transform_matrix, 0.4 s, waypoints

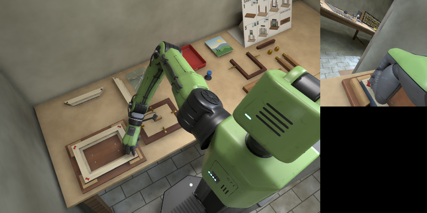R 214 -365 871, 22 26 -94, 78 54 33, 0, tips 21 44 81, 17 49 125, 6 43 74, -10 40 66. Base. Camera 357 50 1922, -31 -44 -84, -82 57 1
matrix: -0.592 0.775 0.220 0.214 0.801 0.537 0.264 -0.365 0.087 0.333 -0.939 0.871; gripper: 0.000; thumb: 0.021 0.044 0.081; index: 0.017 0.049 0.125; middle: 0.006 0.043 0.074; ring: -0.010 0.040 0.066
base: 0.000 0.000 0.000

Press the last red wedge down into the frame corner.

matrix: -0.672 0.716 0.188 0.214 0.734 0.610 0.299 -0.365 0.100 0.339 -0.936 0.886; index: 0.017 0.048 0.125; middle: 0.007 0.043 0.075
base: 0.000 0.000 -0.001
